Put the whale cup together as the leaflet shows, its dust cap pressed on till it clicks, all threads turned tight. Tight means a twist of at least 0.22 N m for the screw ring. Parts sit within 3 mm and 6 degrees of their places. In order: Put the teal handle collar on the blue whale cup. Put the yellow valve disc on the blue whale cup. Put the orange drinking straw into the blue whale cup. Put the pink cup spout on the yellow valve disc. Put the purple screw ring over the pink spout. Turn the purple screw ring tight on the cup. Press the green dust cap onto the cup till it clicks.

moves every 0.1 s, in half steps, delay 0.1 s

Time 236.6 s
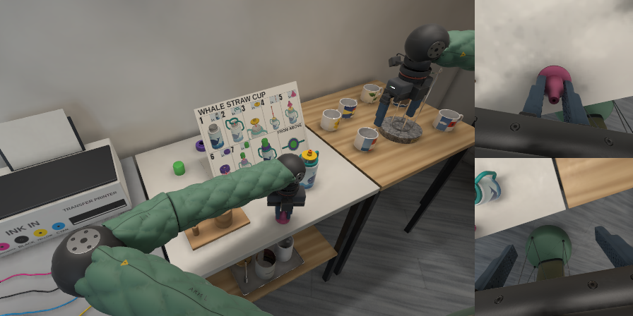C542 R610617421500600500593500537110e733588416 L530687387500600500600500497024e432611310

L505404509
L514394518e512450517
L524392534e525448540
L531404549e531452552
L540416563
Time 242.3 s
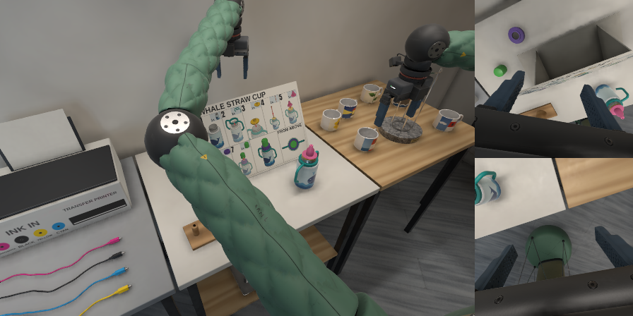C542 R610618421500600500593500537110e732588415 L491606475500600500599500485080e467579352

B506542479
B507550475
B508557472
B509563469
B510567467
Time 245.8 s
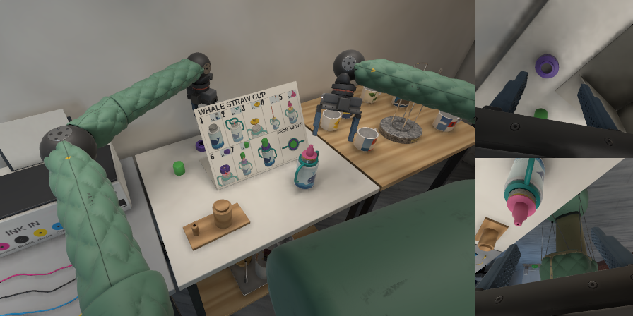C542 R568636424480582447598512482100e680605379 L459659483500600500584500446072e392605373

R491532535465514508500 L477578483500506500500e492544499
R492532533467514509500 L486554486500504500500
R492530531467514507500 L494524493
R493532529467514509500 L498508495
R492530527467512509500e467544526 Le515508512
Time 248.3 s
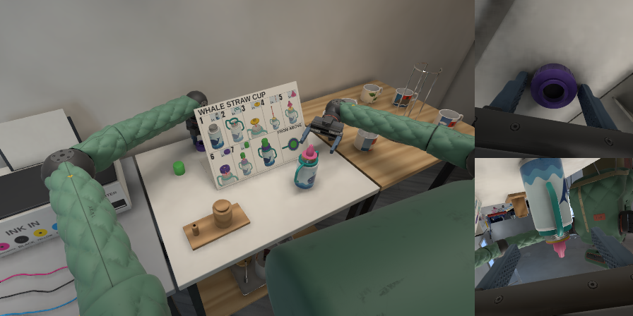C542 R564658441447517417585500447100e671632387 L455687480500600500582500443072e389617372

hold
hold
L499498497
hold
hold
R486508475 L499464497500500500493
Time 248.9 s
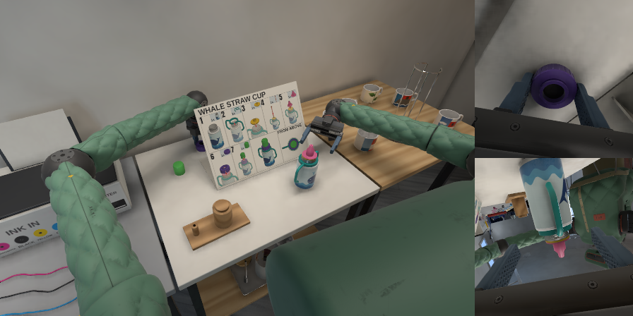C542 R564658441447517417585500447100e671632387 L455687480500600500582500443058e389617372

R471518453e498512499 L498428499e515474512
R462524436e501516498 L500396500e514458509
R461524434e499518497 L501382498500500500504e515454506
R466526442e496522500 L500378496e519458512
R472520455500500500466 L499380497e520458510
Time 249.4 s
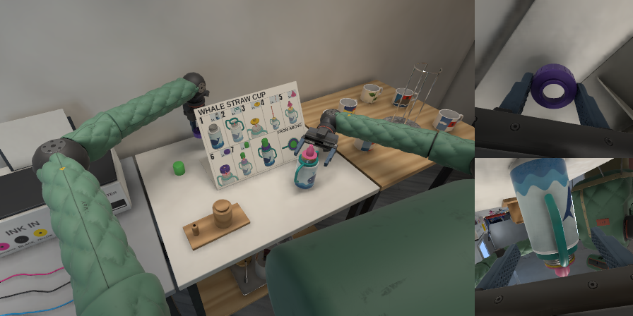C542 R556664428447517417585500447100e673634385 L455667480500600500582500443058e389609371

R484512475 L500380500e524456511
R494502489 L503378499500496500500e525456512
L509380493500484500500e527458513
L520384486500472500500e531456514
L539390476500466500500e534452513
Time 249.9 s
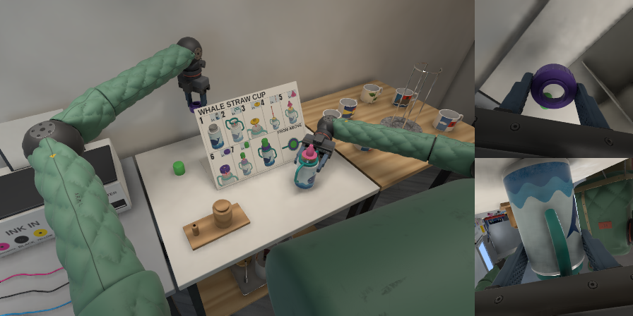C542 R553666424447517417585500447072e674635384 L456636480500600500586500449058e391595370

R499496497500500500494 L555396468500464500500
L570414458500464500500
L580428453500464500500
L590446449500466500500e539470517
L595458447500468500500e539472517
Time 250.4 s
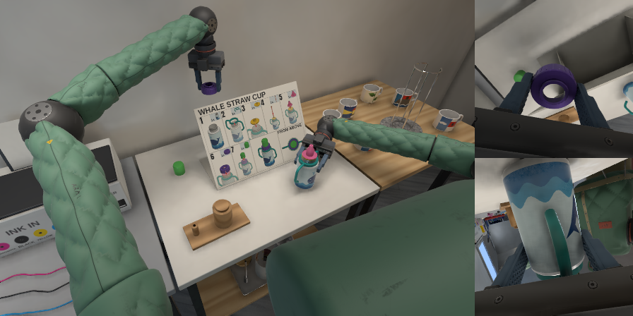C542 R553666424447517417585500447072e674635384 L475613469500600500598500482058e398581371

L601470444500468500500e540478519
L601480442498470499500e541486522
L602492440499470497500e544490525
L601500442501472498500e543492523
L602510440501472498500e546494526
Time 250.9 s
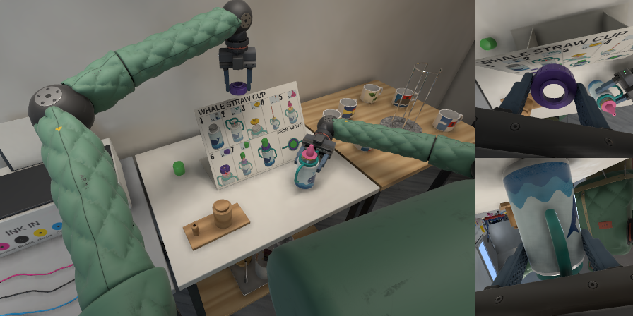C542 R553666424447517417585500447072e674635384 L501609455500600500600500509058e406574373

L602516440500474500500e549496527
L597524443500474500500e551500530
L599532443498474499500e552504531
L596538445499474497500e552508531
L591544447501474498500e556512532
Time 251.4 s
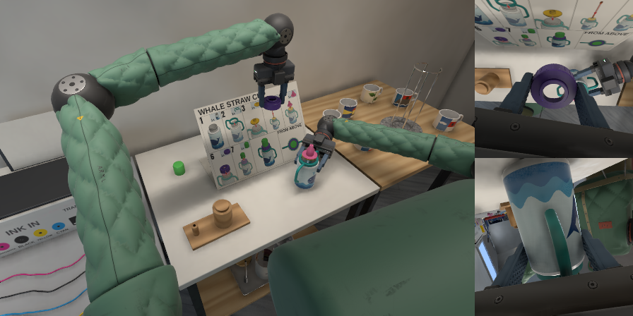C542 R554666424447517417585500447072e674635384 L527617441500600500595500532058e417572379

L588554448501474498500e556514532
L586560449500474500500e558518533
L582566452500476500500e560522534
L575568456501478498500e557524530
L559558465501482498500
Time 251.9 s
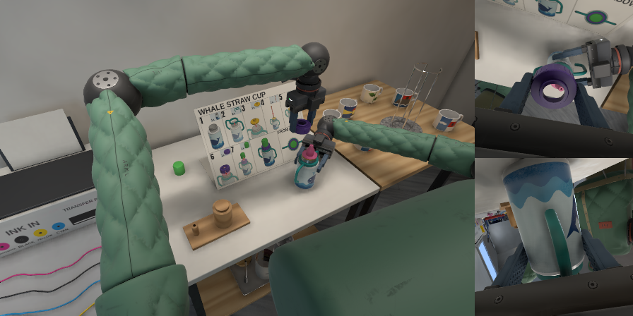C542 R554666424447517417585500447072e674635384 L549633428499600500585500552058e430574385

L537540476501486498500
L518518487
L505506493
hold
hold
hold
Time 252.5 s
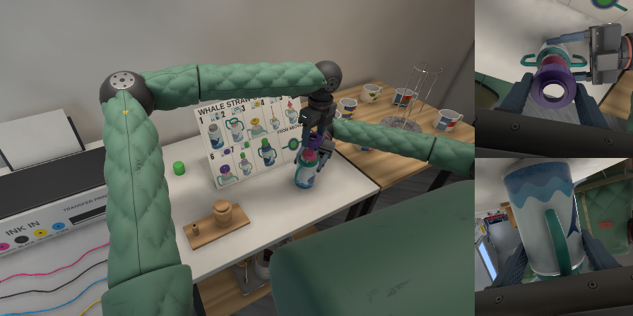C542 R553666424447517417585500447072e674635384 L554639425500600500582500557058e434575387

hold
L498524499500500500490
L498550499
L499560497
L499548497500500500500e508532514
L498536495e506526511
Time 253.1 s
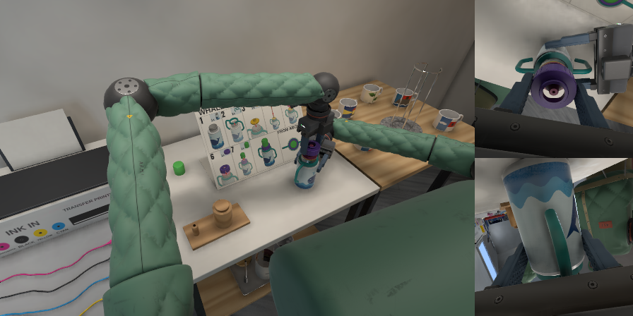C542 R553666424447517417585500447072e674635384 L554650426500600500582500557058e434581389

L499524497e507522509
L499514497
L498502499
hold
hold
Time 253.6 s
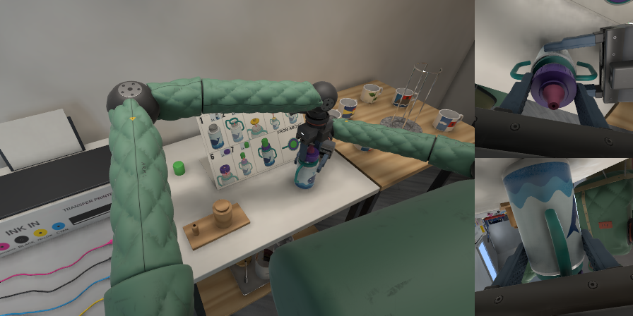C542 R553666424447517417585500447072e674635384 L554654426500600500582500557058e434582389

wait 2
L499504497
L499512497
L497510497
L499506497
hold
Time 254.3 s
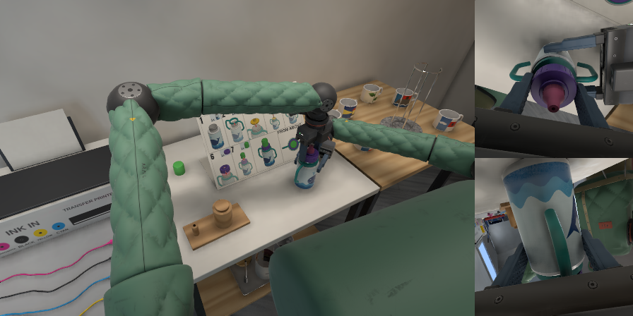C542 R553666424448518417585500447072e674635384 L554655425500600500582500557058e434583389

hold
L498498499
hold
hold
R499496497
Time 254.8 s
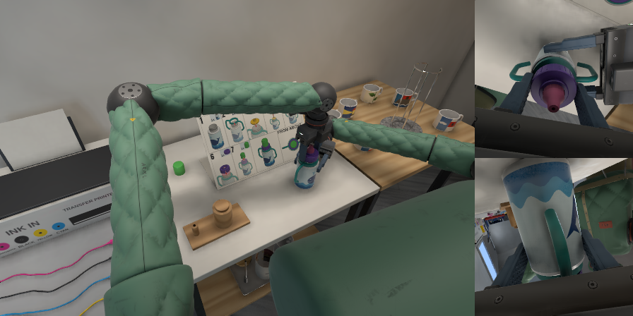C542 R554666424447517417585500447072e674635384 L554655426500600500582500557057e434583390

L499496497
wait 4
L497500497500544500504
L497504497500590500500e502538511
L497504497500614500500
L499502497500614500500e505536510
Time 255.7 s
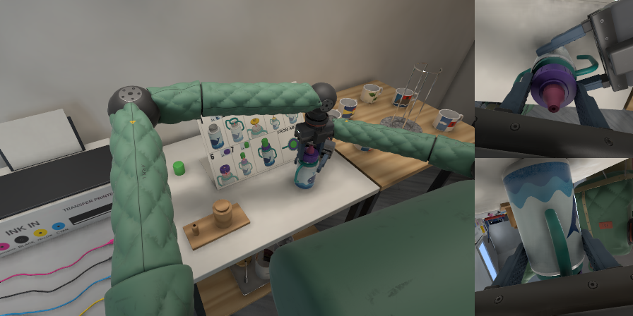C542 R553666424447517417585500447072e674635384 L554655426500600500598500521058e434586390

L499502497500614500500
L499500497500616500500
L499500497500616500500e505536510
R499496497500500500500 L499500497500612500500
L497498497500612500500e505532508
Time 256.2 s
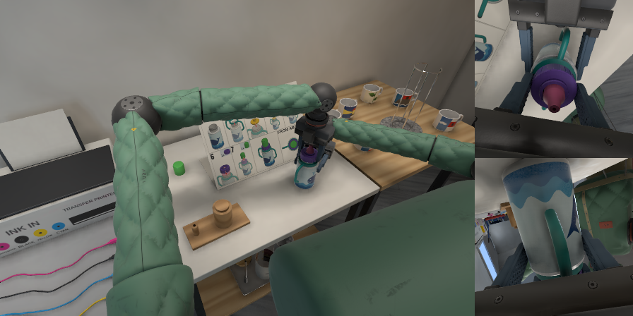C542 R553666424447517417584500446072e674635384 L554655426500600500563500422058e433594392

L497498497500614500500
L499498497500614500500e506526507
R501496498 L499498497500616500500
L499498497500616500500
L497498497500612500500e504528506
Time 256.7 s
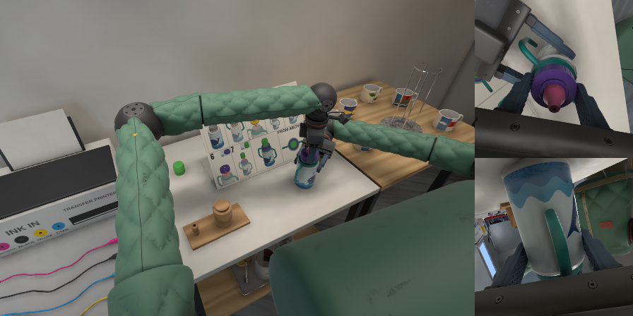C542 R553666424447517417584500446072e674635384 L554655425500600500467500406058e433599393

L497498497500614500500
L497498497500614500500e504526506
L498498499500612500500
L498498499500614500500e509520505
L497500497500616500500
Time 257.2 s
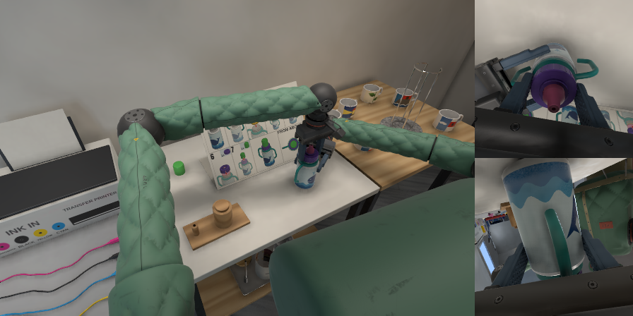C542 R554666424447517417584500446072e674635384 L554656425500600500402500478058e432604393

L497498497500614500500
L496498499500614500500e507522505
L498498499500612500500
L498498499500614500500e505520504
L499498497500606500514
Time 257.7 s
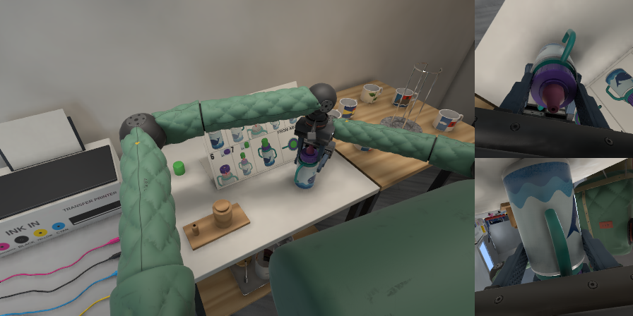C542 R554666424447517417584500446072e674635384 L554656425500600500422500563058e432607394

L499498497500572500500
hold
hold
L499496497500492500500
L499496497500454500500e502500501
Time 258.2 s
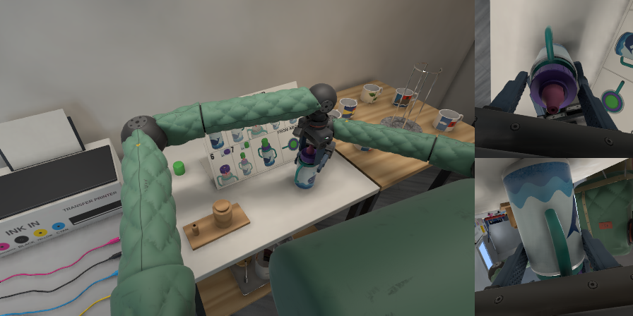C542 R554666424447517417585500447072e674635384 L554656425500600500452500588072e433609394

L499498497500412500500
L499496497500388500500e506490500
L499498497500382500500
L496496499502382501500
L496496499502380501500e502496501
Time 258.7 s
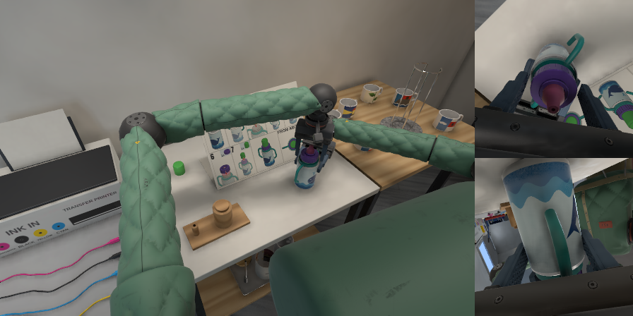C542 R554666424447517417584500447072e674636384 L554656425500600500401500516072e432605394

L499496497500382500500
L499496497500382500500e508488501
L499498497500384500500
L499496497502382501500
L499498497500380500500e508490501
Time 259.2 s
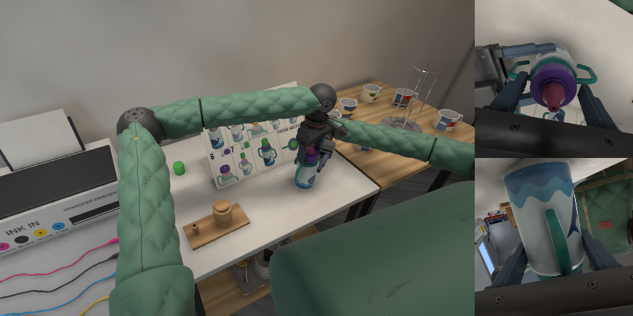C542 R554666424447517417585500447072e674636384 L554656425500600500429500430072e432602393

L499498497500384500500
L498496499500382500500
L499496497500384500500e508488501
L499496497500380500500
L499496497502384501500
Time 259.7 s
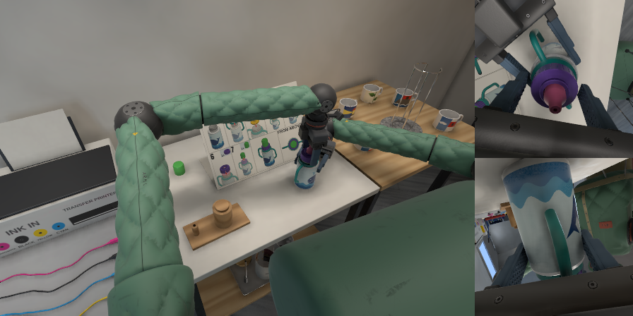C542 R554666424447517417585500447072e674635384 L554656426500600500525500403072e433597392

L497498497500384500500e506490500
L497498497500382500500
L499496497500382500500e507484498
L499496497500390500500
L498496499502428501500
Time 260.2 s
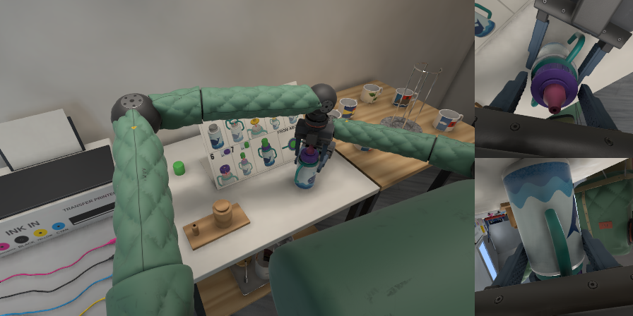C542 R554666424447517417585500447072e674635384 L554656425500600499598500481072e433590391

hold
L499496497501496498500
L499496497501500498480
hold
hold
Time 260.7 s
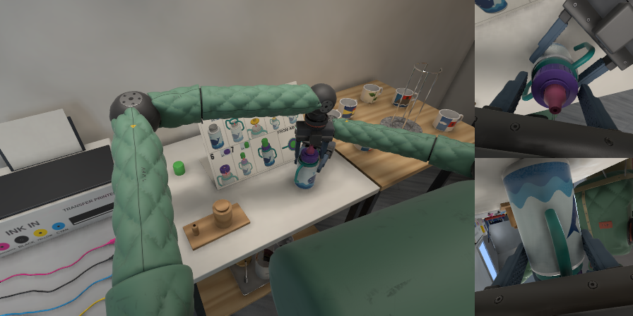C542 R554666424447517417585500447072e674635384 L554656425500600500600500494072e433590391

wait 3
L496498499500500500492
hold
hold
L499498497500546500500e506518507
L499498497500592500500
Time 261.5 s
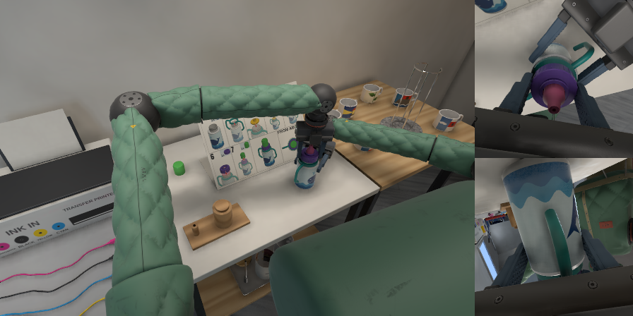C542 R554666424447517417584500446072e674635384 L554656425500600500599500483058e433590391

L499498497500616500500e507530509
L496498499500616500500
L497498497500618500500
L497498497500620500500e505534508
L499498497499616502500
